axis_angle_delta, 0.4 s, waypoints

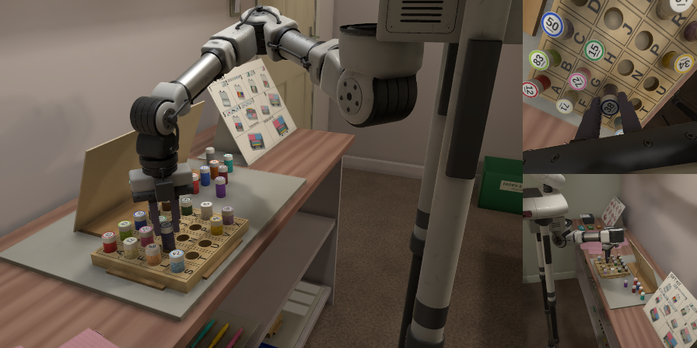R 607 104 89, 0 -1 -100, -79 -62 0, 25. Base. Camera 188 767 525, 29 -87 -39, -95 -31 -1

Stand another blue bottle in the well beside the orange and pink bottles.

position: 0.0 0.0 -0.9; rotation: -0.41 0.75 0.52 0.7; gripper: 1.8
base: 0.0 0.0 0.0
